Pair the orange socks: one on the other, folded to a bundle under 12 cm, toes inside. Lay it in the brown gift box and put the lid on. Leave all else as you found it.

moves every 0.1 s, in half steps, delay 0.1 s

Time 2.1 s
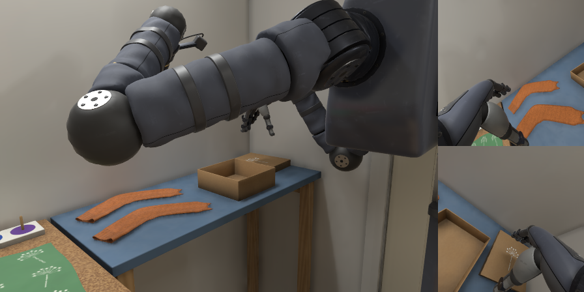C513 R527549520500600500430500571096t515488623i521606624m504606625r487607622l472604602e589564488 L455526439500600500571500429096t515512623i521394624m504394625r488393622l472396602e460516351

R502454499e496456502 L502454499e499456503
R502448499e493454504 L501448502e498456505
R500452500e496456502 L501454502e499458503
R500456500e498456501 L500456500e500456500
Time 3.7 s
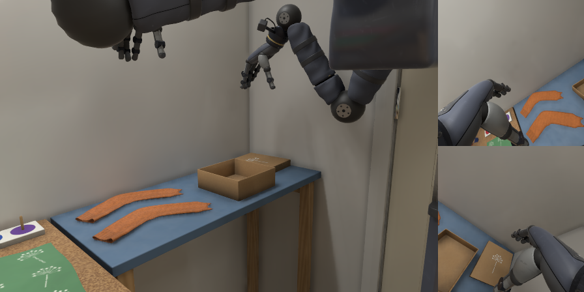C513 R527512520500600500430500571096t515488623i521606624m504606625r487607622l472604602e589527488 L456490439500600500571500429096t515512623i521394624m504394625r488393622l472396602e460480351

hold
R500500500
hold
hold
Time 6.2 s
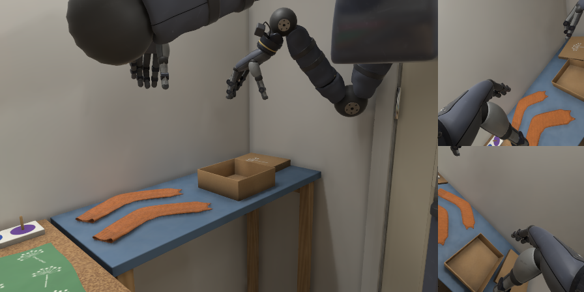C513 R513520492500600500415500553096t515488623i521606624m504606625r488607622l472604602e589526495 L459508442500600500545500411096t515512623i521394624m504394625r488393622l472396602e468487342

B500500551
R502500499 B500500556
L502500499 B500500562
B500500567
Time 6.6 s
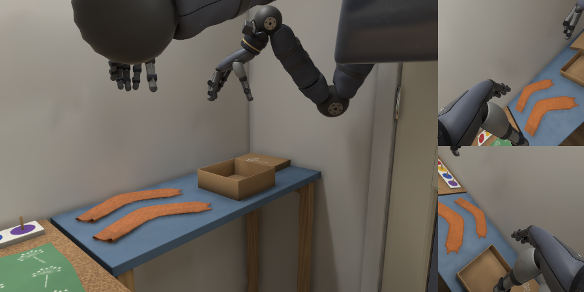C513 R500519479500600500408500539096t515488623i521606624m504606625r488607622l472604602e573526494 L454508420500600500559500419096t515512623i521394624m504394625r488393622l472396602e480487322

R499500498 B500500572
L499498498500498500500 B500500575
B500500578
B500500580
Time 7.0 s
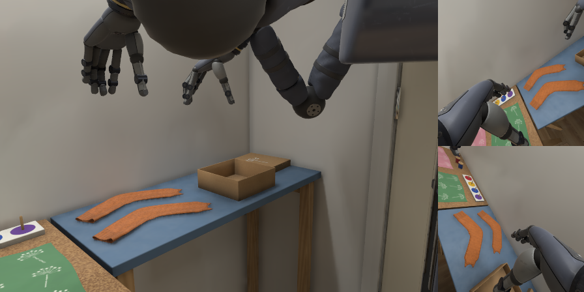C513 R485520457500600500402500518096t515488623i521606624m504606625r488607622l472604602e553526488 L454508390501600500576500435096t515512623i521394624m504394625r488393622l472396602e501487300

L502500499 B500500582
L502500499 B500500582
B500500581
B500500580
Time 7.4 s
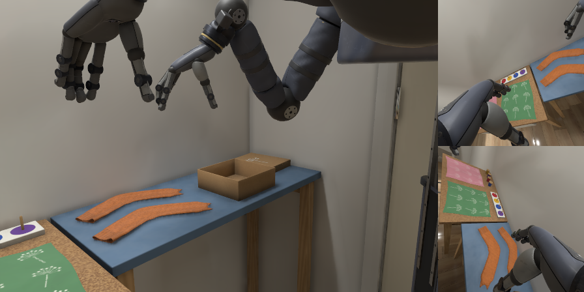C513 R476520431500600500400500493096t515488623i521606624m504606625r488607622l472604602e534526478 L462508358500600500590500456096t515512623i521394624m504394625r488393622l472396602e530487282

B500500578
B500500574
B500500570
B500500566
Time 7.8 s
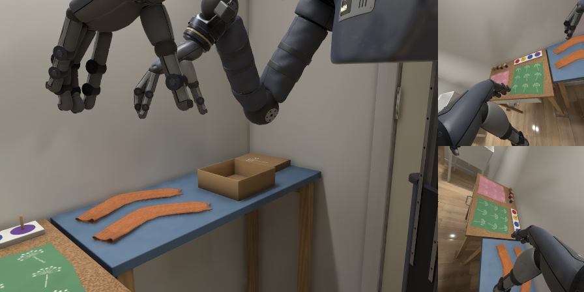C513 R473520404500600500405500470096t515488623i521606624m504606625r488607622l472604602e518526463 L476508330500600501597500478096t515512623i521394624m504394625r488393622l472396602e559487273

B500500560
B500500554
L499500503 B500500547
B500500540
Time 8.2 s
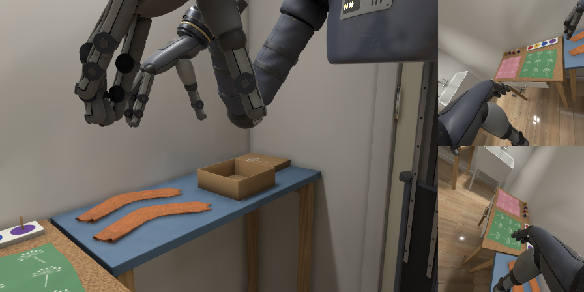C513 R475520383500600500412500453096t515488623i521606624m504606625r488607622l472604602e509526451 L491508311500600501600500495096t515512623i521394624m504394625r488393622l472396602e582487270

B500500533
B500500525
R499500503 B500500517
L497498504500502500500 B500500508
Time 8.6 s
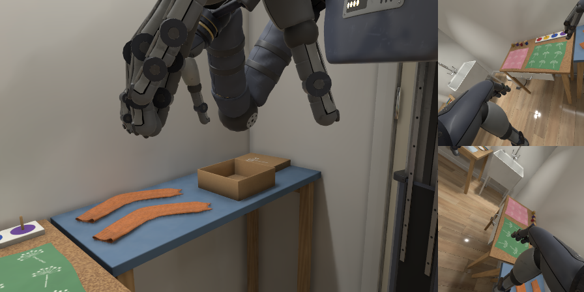C513 R477520373500600500416500445096t515488623i521606624m504606625r488607622l472604602e506526445 L500508303500600501600500505096t515512623i521394624m504394625r488393622l472396602e593487270

B501500499
R499500503 B504500488
B508500476
R496500502 L496502500 B512500464
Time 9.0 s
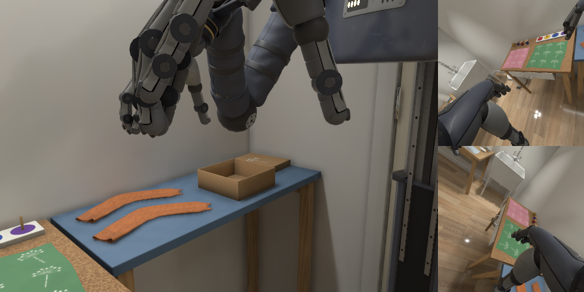C513 R476519375500600500416500446096t515488623i521606624m504606625r488607622l472604602e506526447 L498507304500600501600500503096t515512623i521394624m504394625r488393622l472396602e587487269

B515500454
L495502503 B518499445
R497500504 B521499437
B523499432
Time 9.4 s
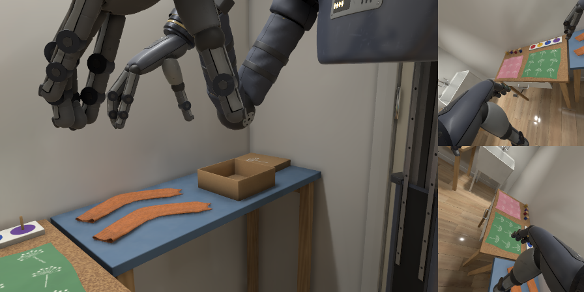C513 R466519389500600500409500460096t515488623i521606624m504606625r488607622l472604602e506526457 L477508316500600501599500488096t515512623i521394624m504394625r488393622l472396602e557487268

B524498427
B525498423
B526498423
B526498424
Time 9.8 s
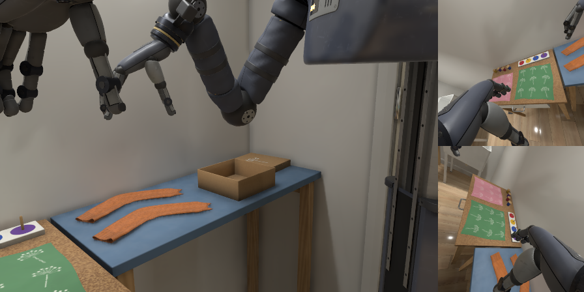C513 R455519413500600500402500481096t515488623i521606624m504606625r488607622l472604602e510526470 L449508339500600501594500466096t515512623i521394624m504394625r488393622l472396602e517487275

B525498425
B524498430
B522498436
B519499443
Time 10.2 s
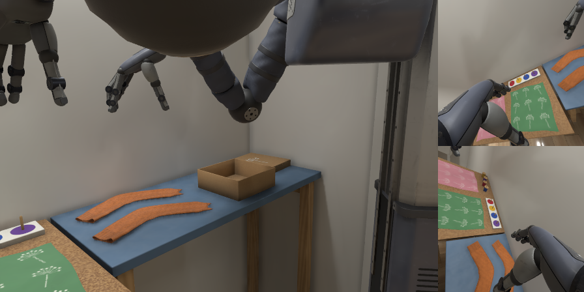C513 R450519439500600500400500503096t515488623i521606624m504606625r488607622l472604602e516526482 L428508369501600500584500446096t515512623i521394624m504394625r488393622l472396602e480487291

B516499452
B513499461
R503500496 B510499471
B506499483
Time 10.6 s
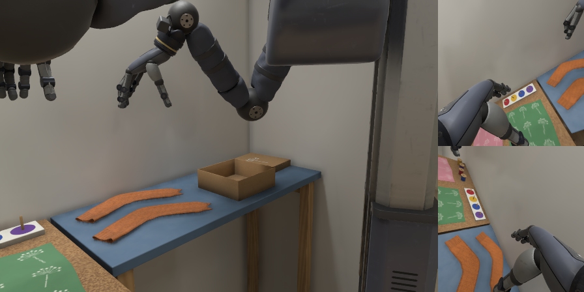C513 R450519456500600500402500517096t515488623i521606624m504606625r487607622l472604602e521526488 L418508389501600500576500434096t515512623i521394624m504394625r488393622l472396602e461487303

R500498496 L502498495
hold
R503498496
hold
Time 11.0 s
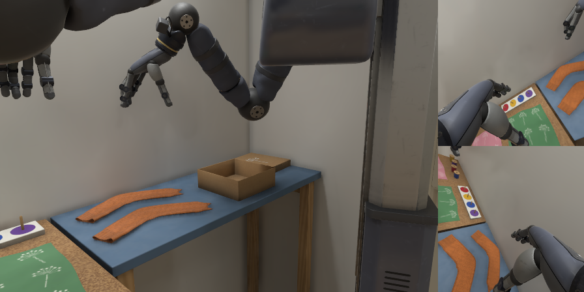C513 R450519457500600500402500519096t515488623i521606624m504606625r488607622l472604602e521526488 L417508391501600500574500433096t515512623i521394624m504394625r488393622l472396602e460487303

hold
R500504504t500501500i500499500m500499500r500499500 L498504505500502500500t500499500i500501500m500501500r500501500 B500500500
R503518510500496500500t500504501i500498501r500498500l500498501 L498522519500512500500t500496501i500502501r500503500l500502501
R506532517500492500500t500512503i500494502m500496500r500495500l500497502 L499542537500522500500t500488503i500506502m500504500r500505500l500503502
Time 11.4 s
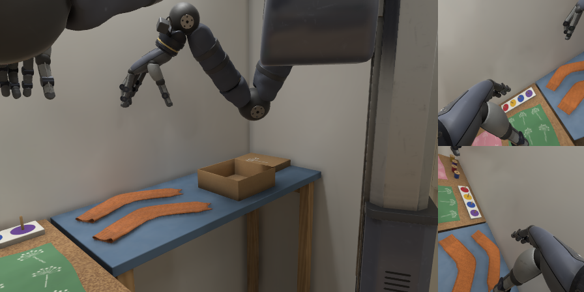C513 R450520458500600500402500519096t515489623i521605624m504606625r488606622l472604602e522526489 L417508392500600500573500432096t515511623i521395624m504394625r488394622l472396602e460488304

R508540520500492500500t500505501i500496501m500499500 L499550546500526500500t500495501i500504501m500501500
R507542523500492500500t500511502i500493502m500498501r500495500l500496502 L496550549500528500500t500490502i500507502m500502501r500505500l500504502
R507542523500490500500t500499499i500500499m500497500l500499501 L495550547500528500500t500501499i500500499m500503500r500503500l500501501
R506540521500490500500t500501499i500502499m500496500r500495500l500497501 L496550545501528502500t500499499i500498499m500504500r500505500l500503501
